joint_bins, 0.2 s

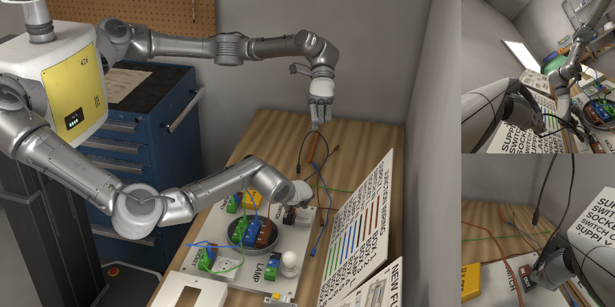R joints 59 14 -62 69 68 -43 15, 691 140 73, -21 28 -94, 68 73 7, 0, tips 17 39 134, 18 60 136, 7 48 67, -11 47 60. L joints 56 52 -32 80 111 -70 -49, 728 218 294, 8 -33 -94, -21 92 -34, 0, tips 19 -46 123, 19 -58 124, 7 -49 67, -11 -47 60. Torso joints 800. Base. Camera 912 -895 966, -30 77 -56, 94 35 -3

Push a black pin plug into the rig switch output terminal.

127 127 128 125 130 130 124 0 128 128 127 128 128 128 128 128 128 128 128 128 128 128 128 128 128 128 128 1 128 128 128 128 128 128 128 128 128 128 128 128 128 128 128 128
